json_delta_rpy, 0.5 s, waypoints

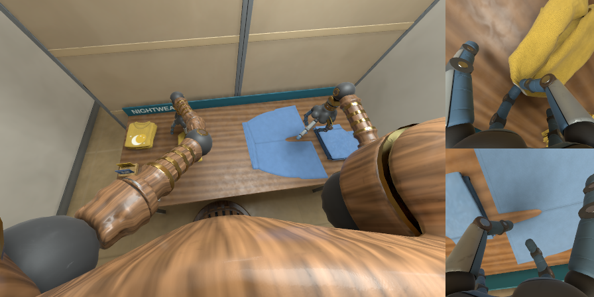R 547 -658 188, 0 0 -100, 87 49 0, 45, tips 0 -33 179, 146 0 157, 0 32 179, -146 0 158. L 739 141 55, -11 0 -99, -99 1 11, 0, tips 0 13 174, 116 0 177, 3 -7 172, -116 0 177. Base. Camera 99 -15 970, 44 -7 -89, -16 -99 0

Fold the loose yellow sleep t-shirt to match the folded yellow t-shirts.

{"right": {"position": {"x": -0.2, "y": 0.2, "z": 0.4}, "grip": 0.24, "thumb": {"thumb_x": 0.0, "thumb_y": -0.2, "thumb_z": 0.1}, "index": {"index_x": -0.3, "index_y": 0.0, "index_z": -0.3}, "middle": {"middle_x": 0.0, "middle_y": 0.6, "middle_z": 0.3}, "ring": {"ring_x": 0.1, "ring_y": 0.0, "ring_z": 0.4}}, "left": {"position": {"x": 9.3, "y": 0.1, "z": -13.1}, "rotation": {"roll": -0.2, "pitch": 0.8, "yaw": 0.0}, "thumb": {"thumb_x": 0.0, "thumb_y": -19.0, "thumb_z": -13.4}, "index": {"index_x": -0.3, "index_y": 0.0, "index_z": 0.1}, "middle": {"middle_x": -2.4, "middle_y": 26.0, "middle_z": -20.9}, "ring": {"ring_x": -0.4, "ring_y": 0.0, "ring_z": -0.2}}, "base": {"forward": 0.3, "left": 0.4, "turn_left": 0.0}}
